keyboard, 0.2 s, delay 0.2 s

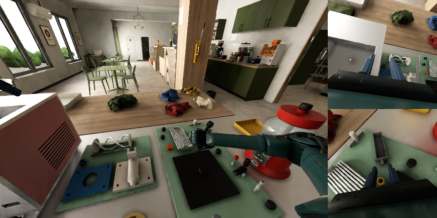R 219 468 444, 39 71 59, 84 0 -55, 30. L -471 119 303, -13 77 63, 98 0 20, 43. Base. Camera 531, 0 50 86, 100 0 0

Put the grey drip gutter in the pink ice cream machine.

R> d4 f8 w6
